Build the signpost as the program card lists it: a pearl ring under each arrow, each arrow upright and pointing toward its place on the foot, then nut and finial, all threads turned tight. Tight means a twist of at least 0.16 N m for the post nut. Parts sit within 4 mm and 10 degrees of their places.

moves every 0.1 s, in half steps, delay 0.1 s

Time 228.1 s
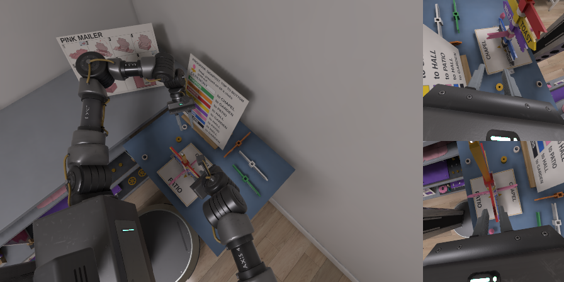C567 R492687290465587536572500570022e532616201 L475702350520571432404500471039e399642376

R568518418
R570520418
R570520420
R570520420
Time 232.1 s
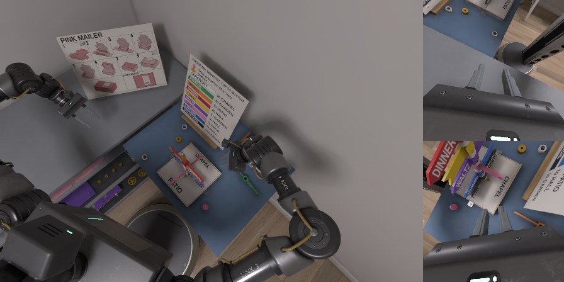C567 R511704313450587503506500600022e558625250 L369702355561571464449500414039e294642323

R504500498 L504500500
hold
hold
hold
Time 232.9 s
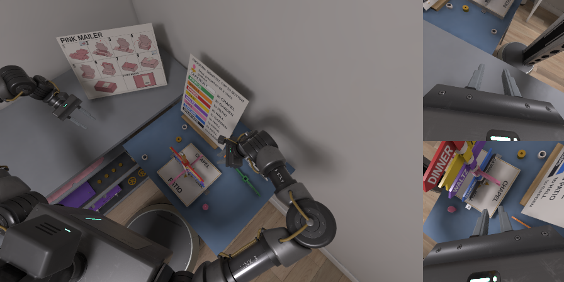C567 R509703315450587502504500600022e558625251 L369703353560571463448500414039e295642324

L578532458500522500504
L587538453500524500500
L591540449500526498505
L593542449500526498500e571500552
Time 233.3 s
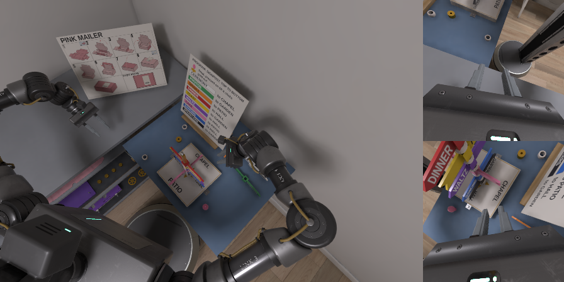C567 R509704315450587502504500600022e558625251 L385710345553571454435499424044e305643333

L593542449500526500500
L593540449500526500500
L593540449500528498503
L587538453500526498500
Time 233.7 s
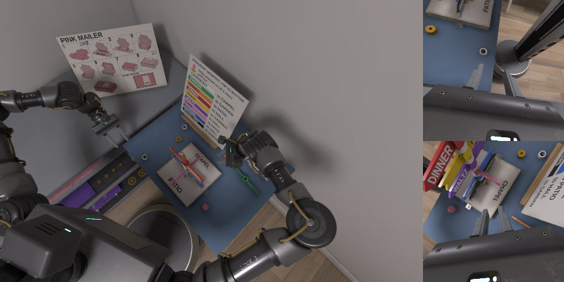C567 R510704315450587502504500600022e558625251 L405719335544571445422499438047e324644344

L578536458500522500500
L562528467500516500500
L543518478500512498500
L521508489
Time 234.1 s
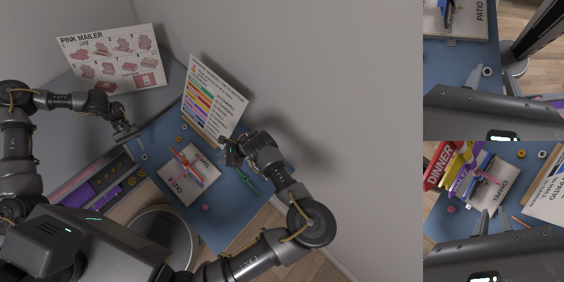C567 R510704315450587502504500600022e558625251 L419726327535571439413499450047e340647350

L506504494500502500500
hold
hold
hold
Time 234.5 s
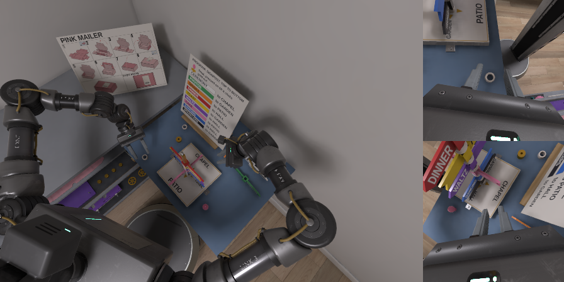C567 R509704315450587502504500600022e558625251 L421726326534571438413499452047e341648350

L500512502
L498528502
L498538502
L500538502
L500536500
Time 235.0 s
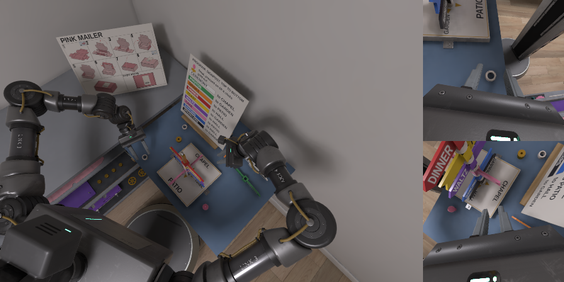C567 R509704315450587502504500600022e558625251 L421732326534571438413499452047e342652351

L500530500
L500518500
hold
hold
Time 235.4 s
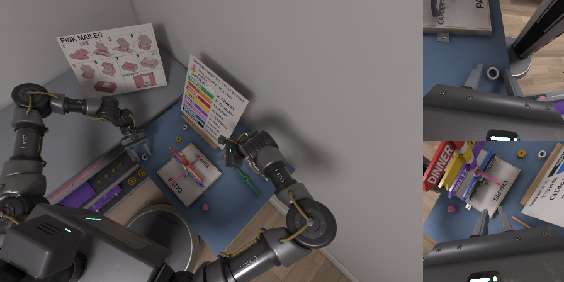C567 R509704315450587502504500600022e558625251 L421737327534571438413500452047e344654351

L500500500500500500460
L500500500500500500460
L500500500500500500460
L500500498500500500460
hold
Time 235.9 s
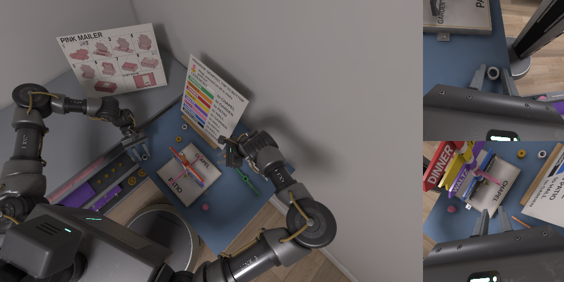C567 R509704315450587502504500600022e558625251 L421737327534571438413500451026e344654351

hold
L500496500
L500480500e500480498
L500462500
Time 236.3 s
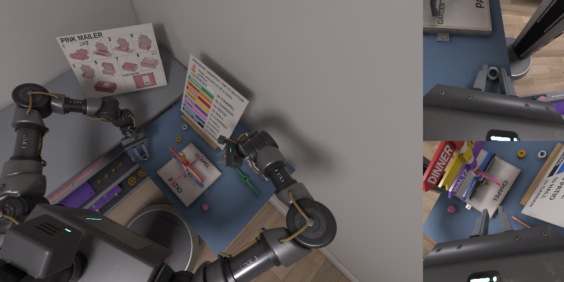C567 R509704315450587502504500600022e558625251 L421736326534571438413499451026e343653351

L504450498500498500500
L512446495500494500500
L527436489500490500500
L541424484500484500500
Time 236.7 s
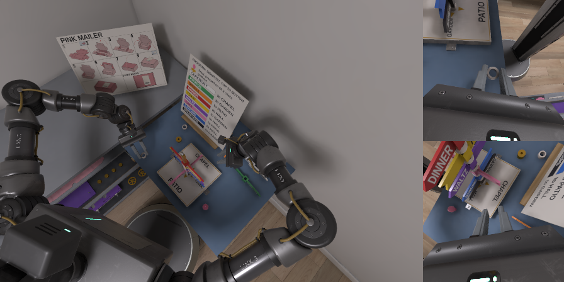C567 R509704315450587502504500600022e558625251 L424725325536571439415500448026e341647350

L553414479500478500500
L561406475500474500500
L564404473500472498500
L563404475500472498500e510458493
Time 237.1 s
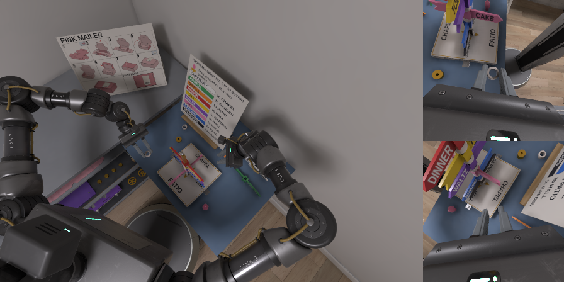C567 R509704315450587502504500600022e558625251 L436706321546571447425500434026e341641349

L563404475500472500500
L563402475500472500500
L563404475500474500500
L563404475498474498500
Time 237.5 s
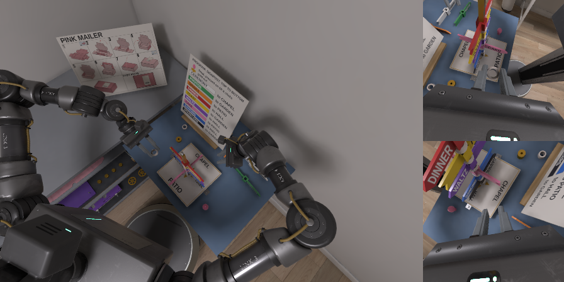C567 R510704315450587502504500600022e558625251 L449686316555571457439500421026e346630348

L561406475498474498500e537438484
L559406477500472500500
L557410477500474500500
L553418479500476500500
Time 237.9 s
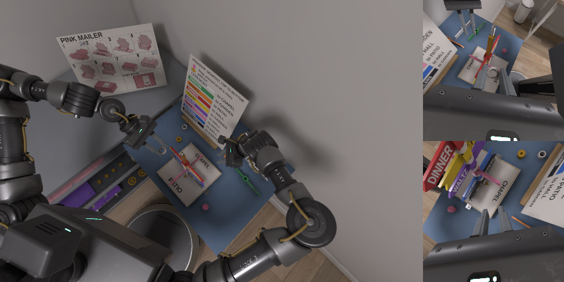C567 R509704315450587502504500600022e558625251 L461667311563571468455500411026e354617344

L541436484500482500500
L527456489500488498500
L514476497500492498500
L504492500
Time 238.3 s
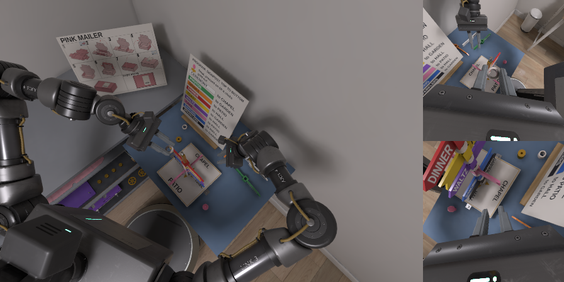C567 R510704315450587502504500600022e558625251 L467657309566571474464500407026e359610340

hold
hold
hold
L518502495
L538502492500502500500
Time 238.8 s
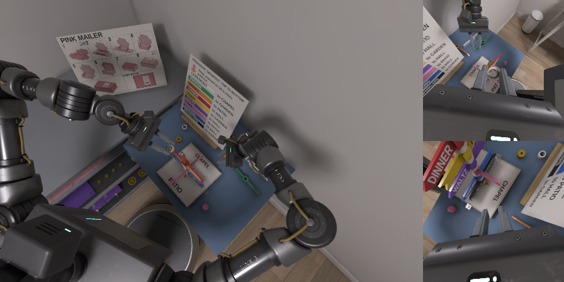C567 R509704315450587502504500600022e558625251 L468657309566571475464500407026e361610340

L549504489
L545506490
L528514493
L510522499
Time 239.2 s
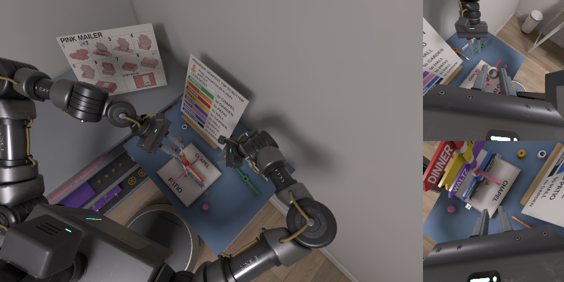C567 R510704315450587502504500600022e558625251 L477658307566571474463500407026e370610340

L500526500
L498528500e502508504
L498524500
L500518500
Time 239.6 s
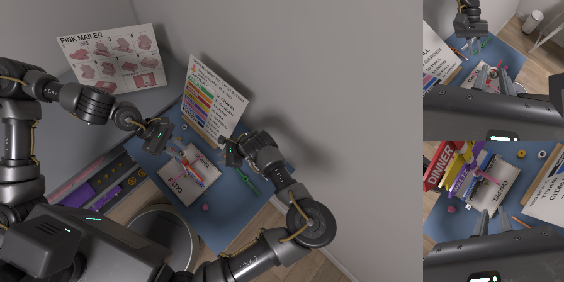C567 R509704315450587502504500600022e558625251 L477664307566571474464500407026e370612341

L500514500
L500514500
L498514500
L498516500
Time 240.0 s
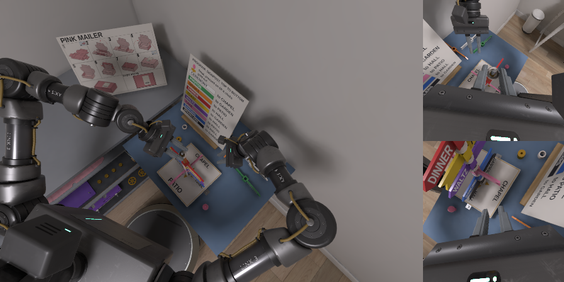C567 R509704315450587502504500600022e558625251 L477667307566571474464500407026e371614342

L500528500
L500542500
L500560500
L500570500
